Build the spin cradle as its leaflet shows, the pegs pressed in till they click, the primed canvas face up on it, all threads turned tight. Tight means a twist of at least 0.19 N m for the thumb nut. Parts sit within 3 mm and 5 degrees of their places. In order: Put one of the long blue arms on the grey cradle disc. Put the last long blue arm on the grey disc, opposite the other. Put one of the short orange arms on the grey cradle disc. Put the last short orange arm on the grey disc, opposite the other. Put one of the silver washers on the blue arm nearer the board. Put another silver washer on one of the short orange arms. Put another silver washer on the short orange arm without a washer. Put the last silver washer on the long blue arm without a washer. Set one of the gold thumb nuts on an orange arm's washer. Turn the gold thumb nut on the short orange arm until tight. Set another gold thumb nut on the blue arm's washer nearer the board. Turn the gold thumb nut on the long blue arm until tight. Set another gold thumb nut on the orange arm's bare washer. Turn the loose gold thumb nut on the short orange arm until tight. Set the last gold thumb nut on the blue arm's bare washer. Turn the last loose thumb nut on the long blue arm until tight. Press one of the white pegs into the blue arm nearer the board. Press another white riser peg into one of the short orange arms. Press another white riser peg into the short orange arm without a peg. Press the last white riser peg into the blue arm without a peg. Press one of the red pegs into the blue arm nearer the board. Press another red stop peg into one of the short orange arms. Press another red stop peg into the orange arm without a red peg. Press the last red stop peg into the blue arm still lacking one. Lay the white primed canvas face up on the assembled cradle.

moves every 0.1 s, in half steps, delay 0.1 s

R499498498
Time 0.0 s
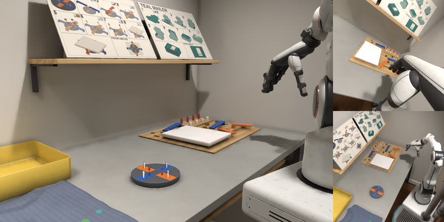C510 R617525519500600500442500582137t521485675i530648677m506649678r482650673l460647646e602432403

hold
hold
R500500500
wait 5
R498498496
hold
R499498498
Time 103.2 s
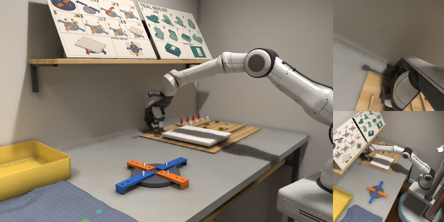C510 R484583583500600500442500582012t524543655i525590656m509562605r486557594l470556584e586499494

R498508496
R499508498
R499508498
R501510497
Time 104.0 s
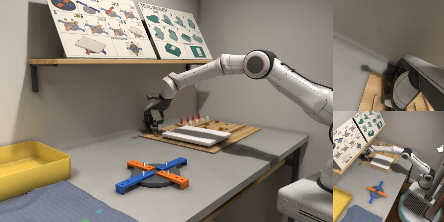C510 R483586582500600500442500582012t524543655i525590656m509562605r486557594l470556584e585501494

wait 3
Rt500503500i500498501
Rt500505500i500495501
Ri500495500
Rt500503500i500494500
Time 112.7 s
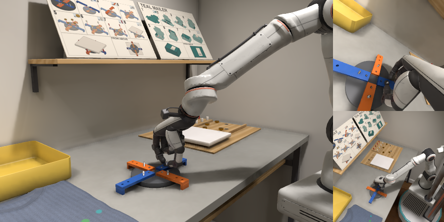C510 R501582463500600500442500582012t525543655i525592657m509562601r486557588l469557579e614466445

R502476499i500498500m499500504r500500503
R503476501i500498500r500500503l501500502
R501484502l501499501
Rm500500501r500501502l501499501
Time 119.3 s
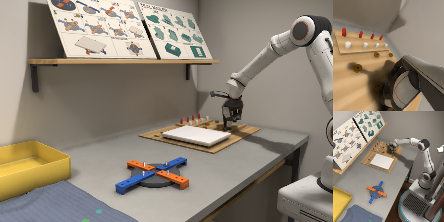C510 R581586603500600500509500600012t525543655i525590656m509561605r486557594l470556585e623473487

hold
hold
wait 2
Rt500505500i501495500
hold
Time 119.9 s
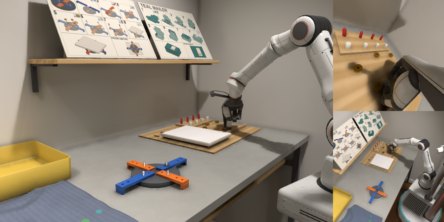C510 R581586603500600500509500600011t525544655i525590657m509562605r486557594l470556585e623473487

Ri501495500
Rt499503500i500495500
Rt500502500i500495500
Rt500503500i500495500
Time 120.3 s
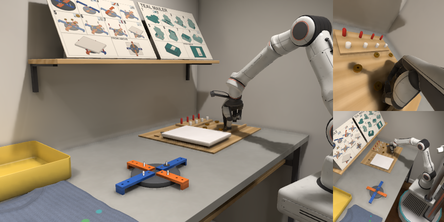C510 R581586603500600500509500600003t524549655i525584657m509562605r486557594l470556585e623473487

Rt500499499i500499499
Rt500502498i500497498m500500498r500500498l500500498
Ri501496498m500500495r500500496l500500496
R502500499t501504498r500500496l501500496
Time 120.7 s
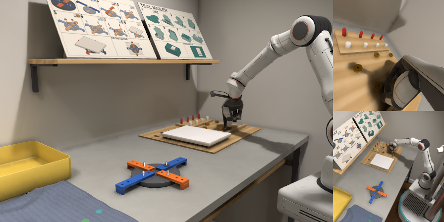C510 R581586603500600500509500600003t524548655i526583657m509562603r486557592l470556582e623473487

Rm500500495r499500496l501501496
R501502497m500500496r499500496l501501496
Rm500500496r500500496
Rm500500496r500501496l500501497
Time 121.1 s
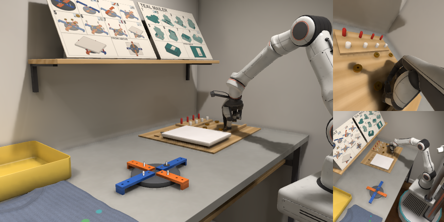C510 R581586603500600500509500600003t525548655i526583657m509562597r486557587l470557578e623473487

Rm500500496r500501496l500501497
hold
Rm500502498r500502498l500501498
hold
hold
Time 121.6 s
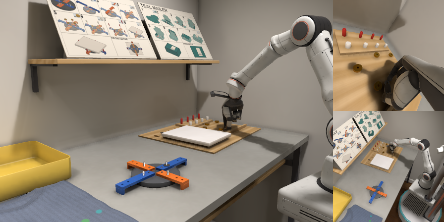C510 R581586603500600500509500600004t525548655i526583656m509563592r486559582l469558574e623473487

R501494497
R501484497
R499472498
R497462495
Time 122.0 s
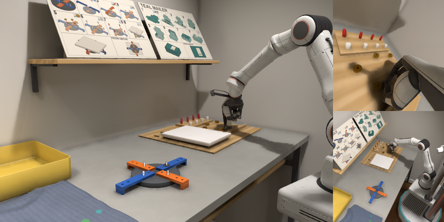C510 R581583602500600500509500600004t525548654i526583657m509564592r486560582l469559574e623472486

R492450479
R482440458
R465448428500502500500
R455466402500504500500
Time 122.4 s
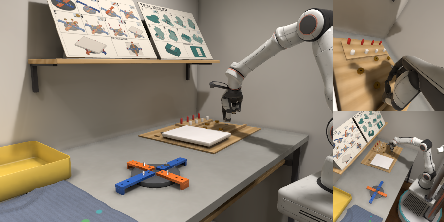C510 R576572593500600501510499600004t525548654i526583657m509564592r486560582l469559574e625468476

R449474389
R447474385497502499500
R446476388497504499500
R446478388
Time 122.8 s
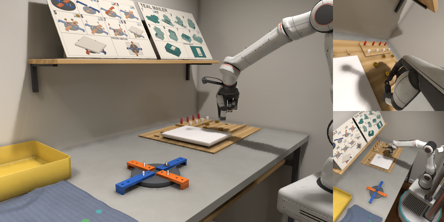C510 R564567569500600502512498599004t525548654i526583657m509564592r486560582l469559574e628464462

R448480387497502499500
R450482386496504500500
R448484387
R446486388496502500500
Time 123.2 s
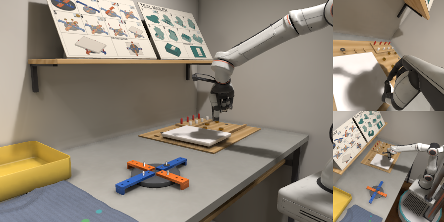C510 R554563548500600502515498599004t525548654i526583657m509564592r486560582l469559574e631462456

R446490386497502499500
R448494387497504499500
R448498387
R446500386496502500500
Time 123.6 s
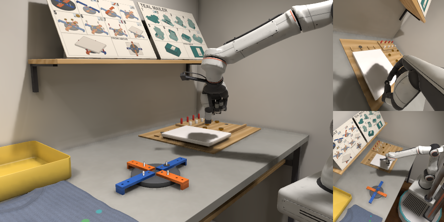C510 R541561520500600502518498598004t525548654i526583657m509564592r486560582l469559574e631462451

R446502386496502500500
R446506388496502500500
R446510388496504500500
R447514385
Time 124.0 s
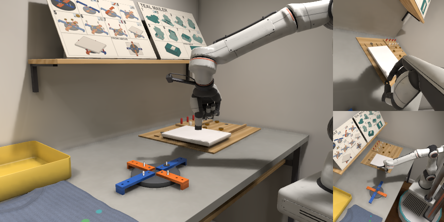C510 R528562495500600502520498598004t525548654i526583657m509564592r486560582l469559574e623463449

R448516387496502500500
R446518388496502502500
R446518388496504502500
R448518387
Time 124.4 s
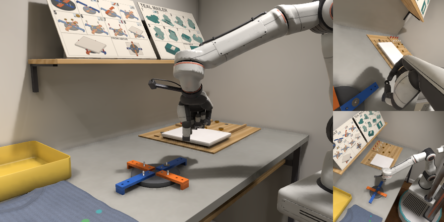C510 R516565471500600501523499597004t525548654i526583657m509564592r486560582l469559574e611467444

R446518388497502499500
R449522394498502501500
R458532412496502502500
R470540432496502502500
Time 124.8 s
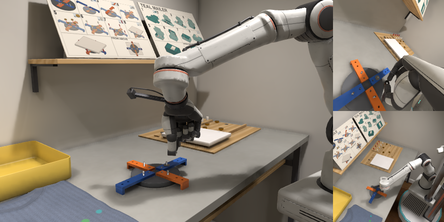C510 R505571448501600501525499597004t525548654i526583657m509564592r486560582l469559574e597474436

R483540464
R493534486
R499518498
hold
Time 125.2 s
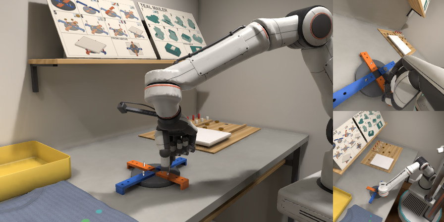C510 R503578443500600501525499597004t525548654i526583657m509564592r486560582l469559574e593477434

hold
Rt500504499i500495497r499501499
hold
hold
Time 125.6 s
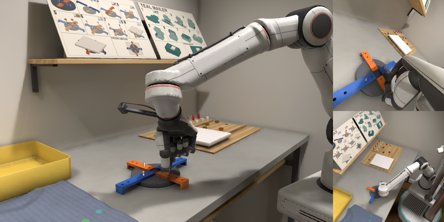C510 R503578443500600500525500597004t524548655i526583656m509564592r486560581l469559574e593477434

hold
R504498503
hold
hold
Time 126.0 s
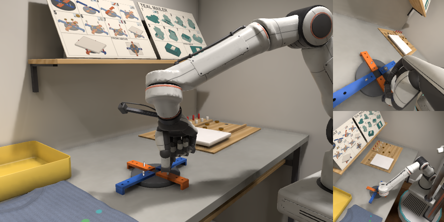C510 R503578443500600500525500597004t524547655i526582656m509564592r486560581l469559574e593477434

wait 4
R501502502
R499504503
R501504502
R500504500
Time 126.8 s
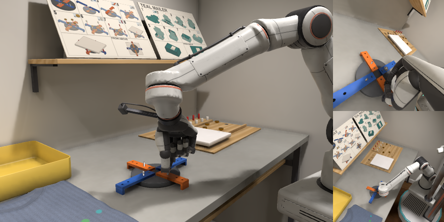C510 R503578443500600500525500597004t524547655i526582656m509564592r486560581l469559574e593477434

R500504500i501496499
R501502502
R503498501
hold
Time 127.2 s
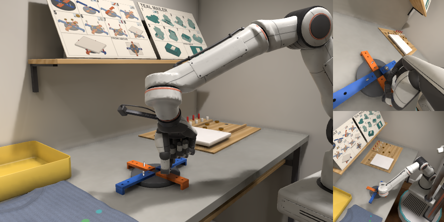C510 R502579443500600500525500597004t524548655i526582657m509564592r486560581l469559574e593477434

hold
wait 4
R501500502
hold
R500502500
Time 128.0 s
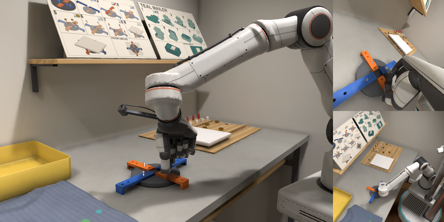C510 R502579443500600500525500597004t524548655i526582657m509564592r486560581l469559574e593477434

hold
R502500499
hold
hold
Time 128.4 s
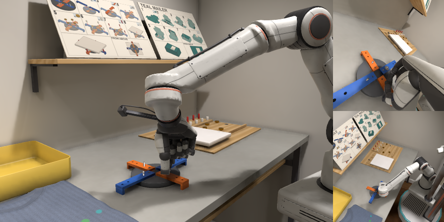C510 R502579443500600500525500597004t524548655i526582657m509564592r486560581l469559574e592477434

R503500501
R504500503
hold
R501500502
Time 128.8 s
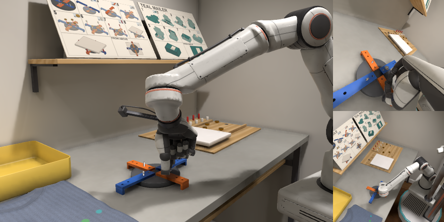C510 R503580443500600500525500597004t524548655i526582657m509564592r486560581l469559574e593477434

hold
R500502500
hold
hold
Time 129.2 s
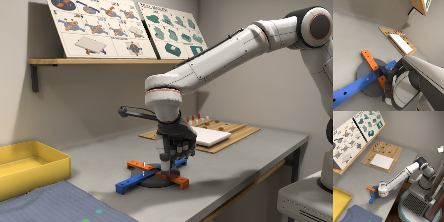C510 R502580443500600500525500597004t524548655i526582657m509564592r486560581l469559574e592477434

hold
R503502501
R503506501
R502508499
R502508499
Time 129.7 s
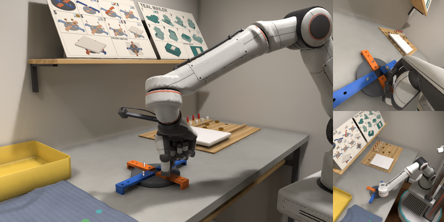C510 R503581443500600500525500597004t524548655i526582657m509564592r486560581l469559574e592478434

R503508501
R501508502
R503498501
hold
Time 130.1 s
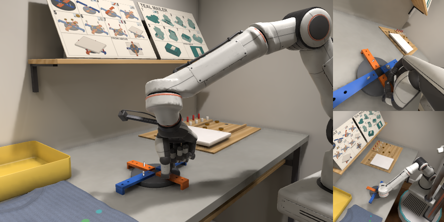C510 R503583443500600500525500597004t524548655i526582656m509564592r486560581l469559574e592478434

hold
hold
hold
hold
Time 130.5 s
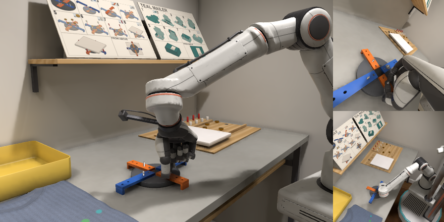C510 R503582443500600500525500597004t524548655i526582657m509564592r486560581l469559574e592478434

Rt501504498i500497498
Rt501502499i500499499
Rt500499500i500501500
hold
Rt500498500i500502500
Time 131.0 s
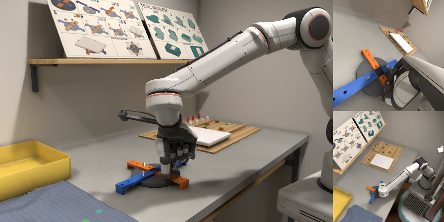C510 R503582443500600500525500597004t524548655i526582656m509564592r486560581l469559574e592478434

R500498500t500498500i500504500m500499502r500499502l500499502
Rt500499500m500499504l501498503
Ri499502500m500499508r500499503l501497504
Ri499501500m500500508r500499503l501497504
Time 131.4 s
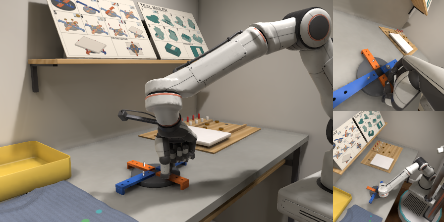C510 R502582443500600500525500597007t524546655i526586656m509563594r486559583l469558575e592478434

Rt500498500i499503500m500500503r501496505l501498504
Rm500500503r500497505l501500502
R503490501m500500503r500498504l501500503
R503482501r500500503
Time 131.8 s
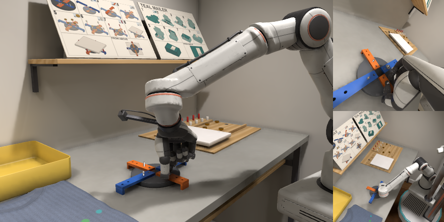C510 R502582443500600500525500597010t524544655i525589656m509562601r486556589l470555580e592478434

R501476502m500500503l500500503
R501476502r500501502
R503484501l500501502
R503494501r500501502
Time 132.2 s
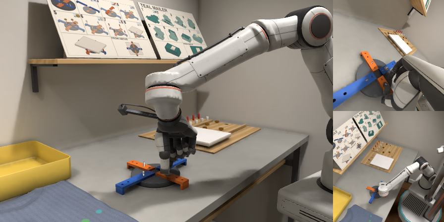C510 R502578443500600500525500597011t524544655i525590657m509562605r486556592l470555583e593477434

hold
hold
R501484502t500499500i500501500
R503468507
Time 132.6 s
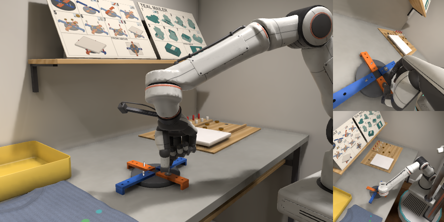C510 R503576443500600500525500597011t524544655i525590657m509562605r486557594l470556584e594477434

R514456524500502500500
R525454548500506500500
R538462579500510500500
R547476602500512500500
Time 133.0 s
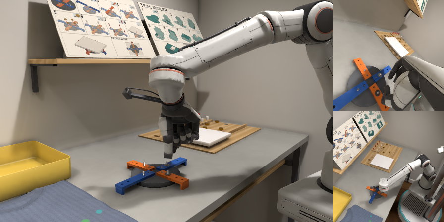C510 R506568451500600500528500596012t524543655i525591657m509562605r486557594l470555584e598474437

R550484609500512500500
R553484610502512499500
R554482612501512497500
R554482612502512499500
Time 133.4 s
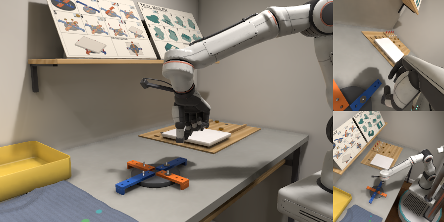C510 R517564475499600499536501593012t524543655i525591657m509562605r486557594l470556584e608468445

R554484612504512498500
R554484612504514498500
R553486610502514499500
R553488610502512499500
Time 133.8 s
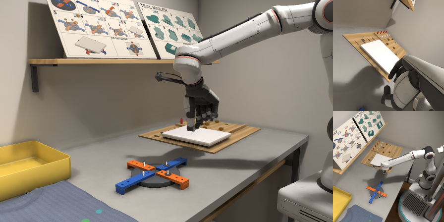C510 R530561503500600499546501589012t524543655i525591657m509562605r486557594l470556584e617465452

R554492612504512498500
R552494613504512498500
R553496610502512499500
R554498614502514499500
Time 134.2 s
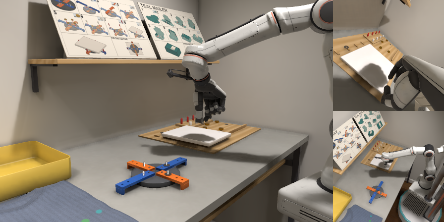C510 R540559524500600499553501585012t524543655i525591657m509562605r486557594l470556584e619465456

R554502614504514500500
R553504615504512500500
R552506613504512498500
R552508613504512498500
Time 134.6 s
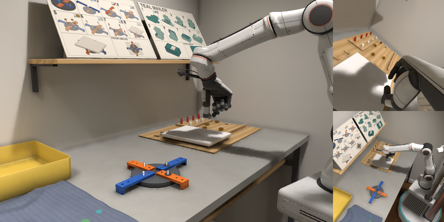C510 R554560552500600499562501579012t524543655i525591657m509562605r486557594l470556584e617467465

R553510610503512501500
R553512610503512501500
R552514613504512498500
R552518613504512498500
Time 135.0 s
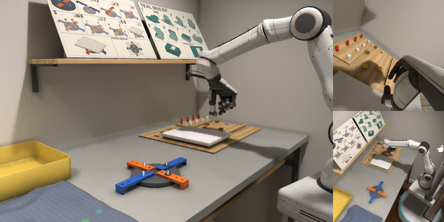C510 R565563576500600499569501573012t524543655i525591657m509562605r486557594l470556584e614471477

R552520613504514500500
R552520613503512501500
R552520613503512501500
R551520611504512500500
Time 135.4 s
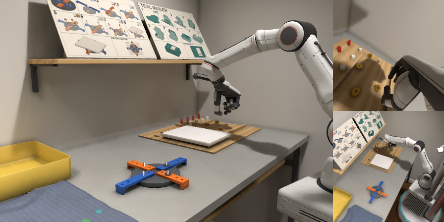C510 R577567601500600498575501566012t524543655i525591657m509562605r486557594l470556584e611480492

R551520611504512498500
R548522605504512498500
R541536587504510500500
R529548561503506501500
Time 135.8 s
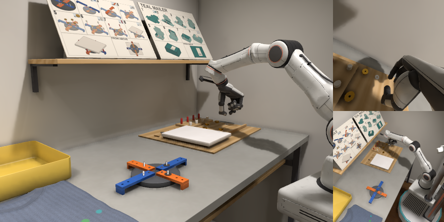C510 R587572621501600499580500559012t524543655i525591657m509562605r486557594l470556584e610491505

R514546533
R503534512
R498516501504500500500
hold
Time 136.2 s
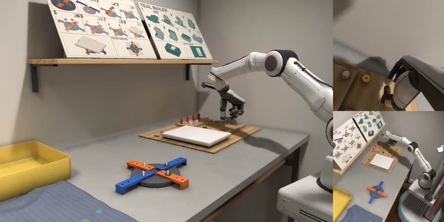C510 R590581628500600499582500558012t524543655i525591657m509562605r486557594l470556584e610500513

hold
hold
R501500497
hold
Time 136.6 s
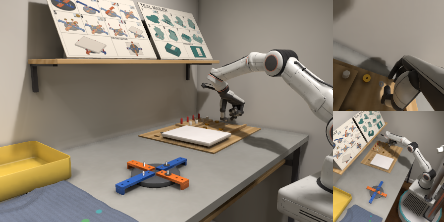C510 R589581628500600500582500558012t524543655i525591657m509562605r486557594l470556584e610499512

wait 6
R500498496
hold
R499496498
hold
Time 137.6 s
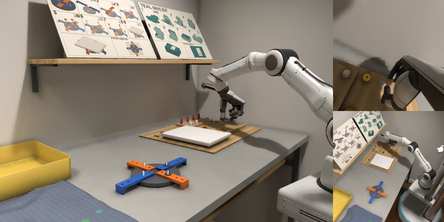C510 R589581627500600500582500558012t524543655i525591657m509562605r486557594l470556584e610499512

hold
hold
R500502500
R497506504
R496508506
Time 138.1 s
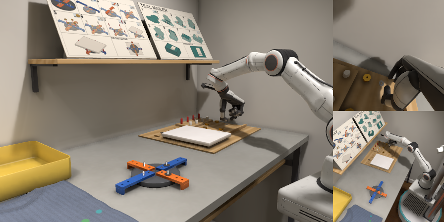C510 R589581627500600500582500558012t524543655i525591657m509562605r486557594l470556584e610499512

R497506504
R497506504
R497506504
R497508504
